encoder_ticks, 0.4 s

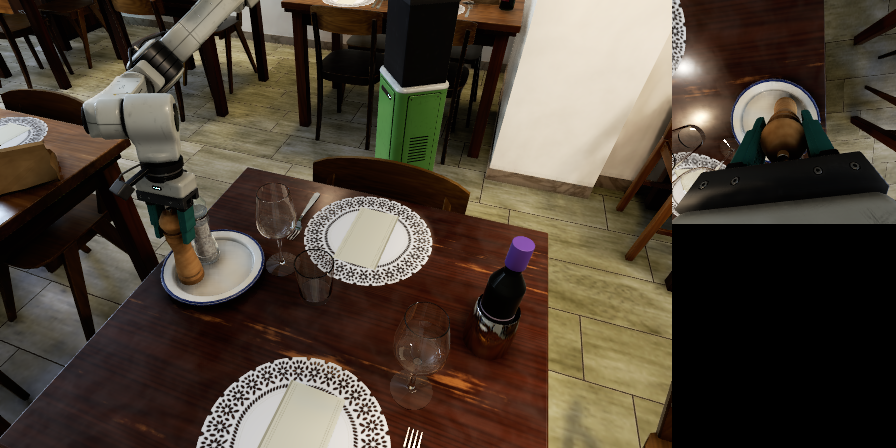R joints -26 60 -65 74 -132 94 29, 605 534 140, 9 15 -98, 86 -51 0, 48. Torso joints 469. Camera 449 1183 694, -18 -72 -67, -97 24 -1
1757,2731,1307,2892,551,3114,2373,48,469

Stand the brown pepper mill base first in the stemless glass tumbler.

1735,2788,1331,2918,595,3174,2401,38,469
